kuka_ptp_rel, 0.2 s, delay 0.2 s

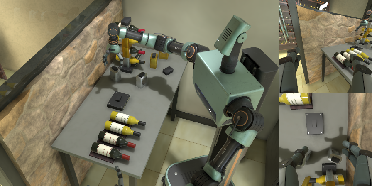R joints 26 65 76 69 -106 26, 470 -591 234, 9 14 -99, 81 -59 0, 90, tips 0 -55 146, 12 52 147, -12 52 147. L joints 35 19 61 96 -76 10, 679 190 234, 41 -90 -12, -91 -41 0, 126, tips 0 75 145, 12 -74 147, -12 -74 147. Torso joints 690. Base. Camera 691 799 1327, -20 -69 -70, -96 28 0

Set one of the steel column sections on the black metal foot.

R: PTP_REL {A1 -0.02, A2 0.04, A3 -8.33, A4 -0.85, A5 5.14, A6 -0.11}
R: GRIP(94.6)
L: PTP_REL {A1 -0.04, A2 0.08, A3 0.04, A4 0.08, A5 -0.03, A6 0.01}
